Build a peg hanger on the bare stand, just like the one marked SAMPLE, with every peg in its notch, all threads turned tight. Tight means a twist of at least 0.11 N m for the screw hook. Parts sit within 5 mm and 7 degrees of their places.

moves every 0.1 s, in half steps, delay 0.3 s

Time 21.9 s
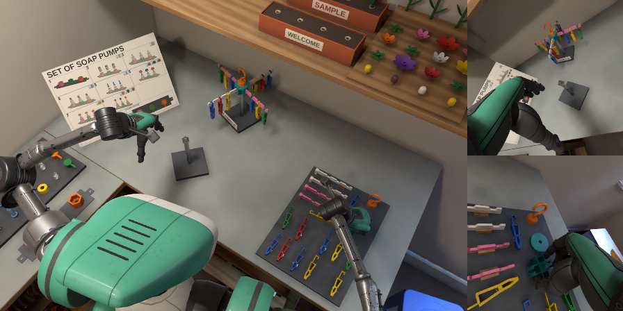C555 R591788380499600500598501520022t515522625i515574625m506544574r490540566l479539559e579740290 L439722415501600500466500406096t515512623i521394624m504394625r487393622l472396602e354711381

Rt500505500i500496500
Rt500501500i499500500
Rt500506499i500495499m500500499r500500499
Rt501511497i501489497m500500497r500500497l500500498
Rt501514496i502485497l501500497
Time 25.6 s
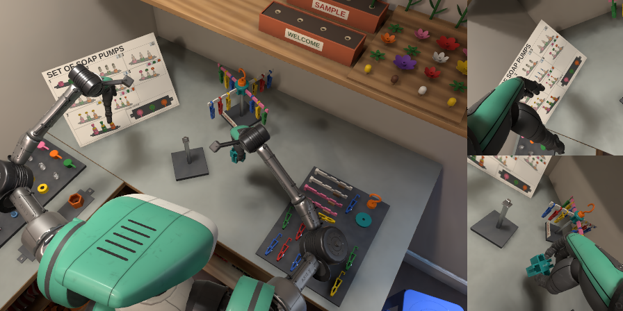C555 R499747426500600498470502595013t515528624i516569625m506545563r490543556l478542551e554737345 L402724453496600495513495401096t515512623i521394624m504394625r487393622l472396602e352713379

R395470550501446502500e396434546 L460500535504486499500
R403472547501450502500e395416533 L461498537505486496500
R423486539503462501500e407424520 L462498534505488496500e500494500
R448506527503474501500e430452508 L463498532505488496500
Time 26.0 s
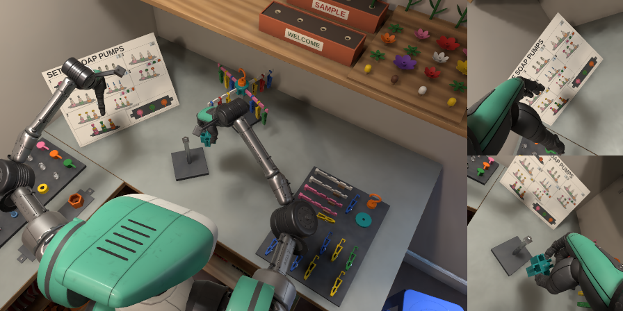C555 R476740437500600498435502576013t515528624i516569625m506545563r490543556l478542551e534729358 L394724461497600496522497403096t515512623i521394624m504394625r487393622l472396602e353714379

R474518515501486502500e461482500 L469496525506490498500
R492520507501494502500e487496501 L481498518504492499500
R500512504e502500499 L491498510
hold
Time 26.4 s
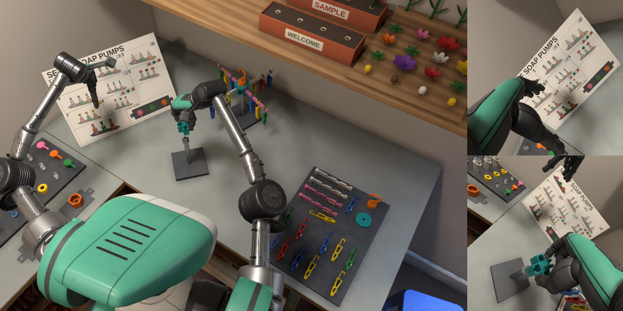C555 R459738445501600499416501554013t515528624i516569625m506545563r490543556l478542551e515714363 L386724468500600499531499405096t515512623i521394624m504394625r487393622l472396602e353713380

hold
hold
hold
hold
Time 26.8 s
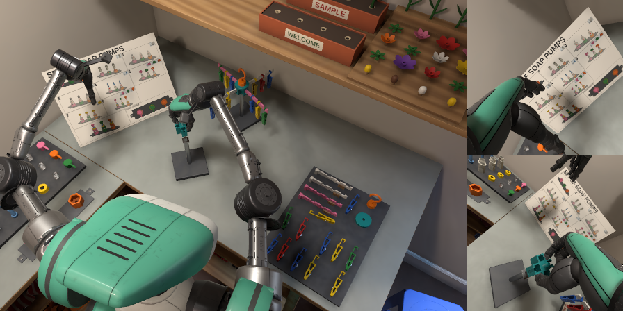C555 R458741446500600499414501552013t515528624i516569625m506545563r490543556l478542551e513714363 L383724471501600500534500406096t515512623i521394624m504394625r487393622l472396602e354713380

R502506499
R502514499
R501526497501502502500e522508500
R501532497e527508498
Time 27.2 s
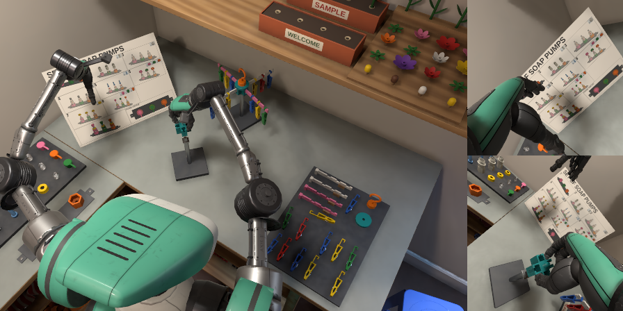C555 R458740446500600499414500552013t515528624i516569625m506545562r490543556l478542551e513714363 L383724471501600501534500406096t515512623i521394624m504394625r487393622l472396602e354713380

R504530499501502502500e523508497
R501522497499502503500e513506499
R502510499
hold
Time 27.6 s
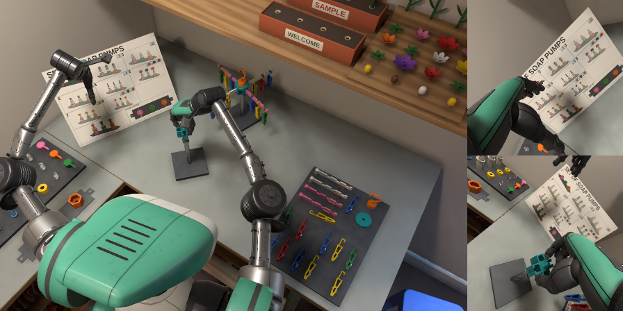C555 R458746446499600499415500553013t515528624i516569625m506545563r490543556l478542551e517715363 L383724471501600500534500406096t515512623i521394624m504394625r487393622l472396602e354713380

hold
hold
R500500500t501512497i501485496
R497502499
R497504499502500499500
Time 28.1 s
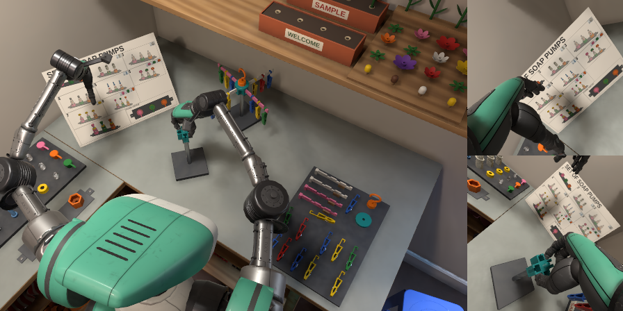C555 R459748446498600499415499553013t515528624i516569625m506545563r490543556l478542551e518716363 L383724471501600500534500406096t515512623i521394624m504394625r487393622l472396602e354713380

R497506499e506492500
R500508500e506490500
R502510499e504494500
R500512500e504498499
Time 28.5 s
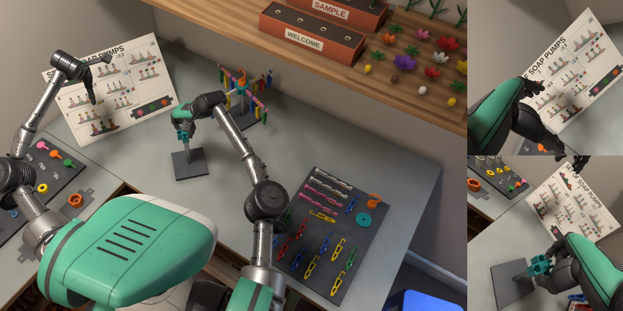C555 R458749446498600499415499553014t515528624i515569625m506545562r490543556l478542551e518716363 L383724471501600500534500406096t515512623i521394624m504394625r487393622l472396602e354713380

R500512500e503498501
R500508500e503496501
R500506500e501496502
Re500496500
